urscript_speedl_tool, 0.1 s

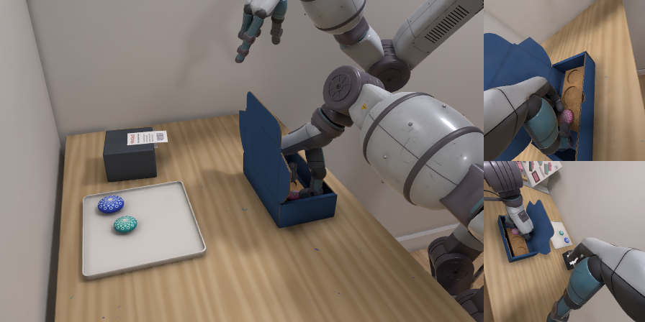R 42 264 983, -12 97 21, -62 9 -78, 86, tips 21 -14 152, 22 129 153, 8 55 93. L 106 500 710, -3 96 -29, 85 -13 -52, 15, tips 24 -32 135, 26 -80 135, 9 -56 79. Base. Camera 1321, 0 50 86, 100 -1 0

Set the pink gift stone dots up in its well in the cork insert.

speedl(in_tool([0.000, 0.000, 0.000, 0.00, 0.00, 0.00]), a=5) # right
rq_move(72) # right
set_thumb([0.000, 0.000, 0.000]) # right
set_index([0.000, 0.000, 0.000]) # right
set_middle([0.000, 0.000, 0.000]) # right
speedl(in_tool([0.000, 0.000, 0.000, 0.00, 0.00, 0.00]), a=5) # left
rq_move(255) # left
set_thumb([0.001, 0.009, 0.000]) # left
set_index([-0.007, -0.011, 0.001]) # left
set_middle([0.000, 0.000, 0.000]) # left
set_base([0.000, 0.000, 0.00])
